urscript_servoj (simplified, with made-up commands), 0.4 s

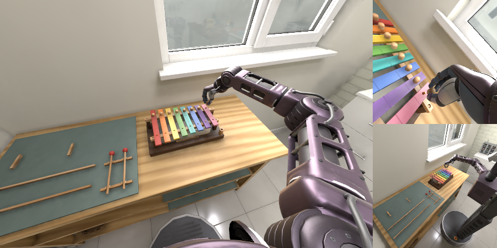R joints 85 52 -83 82 78 -56 13, 612 -244 154, 0 0 -100, 95 31 -1, 9, tips 12 28 104, 20 50 106, 5 50 104, -9 36 48, -18 35 44. Torso joints 610. Base. Head -13 47. Camera 129 -20 551, 66 -15 -73, -22 -97 0
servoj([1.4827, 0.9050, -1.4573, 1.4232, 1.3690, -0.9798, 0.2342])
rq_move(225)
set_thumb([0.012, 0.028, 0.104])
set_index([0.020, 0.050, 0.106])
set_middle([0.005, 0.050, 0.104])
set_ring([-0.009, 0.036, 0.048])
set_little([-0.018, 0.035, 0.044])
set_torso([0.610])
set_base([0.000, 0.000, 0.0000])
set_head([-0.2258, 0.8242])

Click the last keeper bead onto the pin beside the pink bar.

servoj([1.4319, 0.9013, -1.4610, 1.4219, 1.3381, -0.9210, 0.2476])
rq_move(255)
set_thumb([0.013, 0.030, 0.103])
set_index([0.019, 0.048, 0.105])
set_middle([0.006, 0.050, 0.105])
set_ring([-0.009, 0.035, 0.050])
set_little([-0.017, 0.034, 0.046])
set_base([0.000, 0.000, 0.0001])
set_head([-0.2246, 0.8242])
